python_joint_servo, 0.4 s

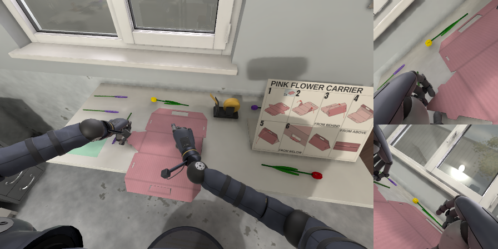R joints 27 13 -70 97 -45 -44 77, 520 115 806, 63 33 -71, 63 32 71, 49, tips 15 4 125, 15 92 125, 6 44 74, -10 40 66, -21 39 59. L joints 27 69 -51 112 32 -49 53, 501 337 781, 5 0 -100, -100 1 -5, 18, tips 16 -23 106, 17 -69 108, 6 -44 67, -10 -40 59, -21 -39 54. Torso joints 657. Base. Head 8 50. Camera 125 11 1364, 64 9 -77, 14 -99 0
right.servo_j([0.463, 0.232, -1.221, 1.685, -0.791, -0.759, 1.337])
right.gripper.move(0.049)
right.move_thumb(0.015, 0.004, 0.125)
right.move_index(0.015, 0.092, 0.125)
right.move_middle(0.006, 0.044, 0.074)
right.move_ring(-0.010, 0.040, 0.066)
right.move_little(-0.021, 0.039, 0.059)
left.servo_j([0.468, 1.203, -0.884, 1.961, 0.560, -0.858, 0.919])
left.gripper.move(0.018)
left.move_thumb(0.016, -0.023, 0.106)
left.move_index(0.017, -0.069, 0.108)
left.move_middle(0.006, -0.044, 0.067)
left.move_ring(-0.010, -0.040, 0.059)
left.move_little(-0.021, -0.039, 0.054)
torso.move(0.657)
base.move(0.000, 0.000, 0.000)
head.move(0.140, 0.873)

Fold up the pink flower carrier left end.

right.servo_j([0.455, 0.228, -1.220, 1.665, -0.814, -0.751, 1.356])
right.gripper.move(0.063)
right.move_thumb(0.017, -0.011, 0.122)
right.move_little(-0.021, 0.039, 0.058)
left.servo_j([0.502, 1.202, -0.869, 2.015, 0.590, -0.929, 0.917])
left.gripper.move(0.002)
left.move_thumb(0.016, -0.025, 0.105)
left.move_index(0.018, -0.062, 0.106)
left.move_middle(0.006, -0.045, 0.063)
left.move_ring(-0.010, -0.041, 0.057)
left.move_little(-0.021, -0.040, 0.051)
